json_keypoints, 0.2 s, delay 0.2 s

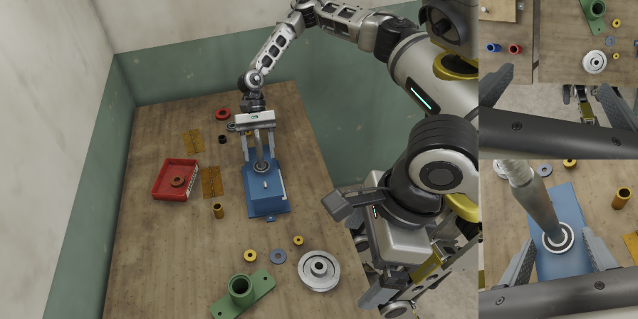R 430 -185 906, 13 70 -71, 98 -18 0, 60. L 387 310 1168, 27 -7 -96, -26 -96 0, 110. Base. Camera 542 541 1648, -5 -70 -71, -97 21 -14
{"right": {"points": [415.2, -268.4, 990.6, 390.9, -177.6, 905.9, 470.0, -192.1, 905.9]}, "left": {"points": [355.5, 318.8, 1283.4, 370.3, 247.4, 1168.0, 404.7, 372.8, 1168.1]}, "base": [0.0, 0.0, 0.000]}

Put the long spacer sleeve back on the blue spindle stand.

{"right": {"points": [456.1, -291.6, 1027.0, 442.7, -200.4, 942.3, 511.9, -218.1, 942.3]}, "left": {"points": [355.1, 318.9, 1283.1, 369.9, 247.6, 1167.7, 404.2, 373.0, 1167.8]}}
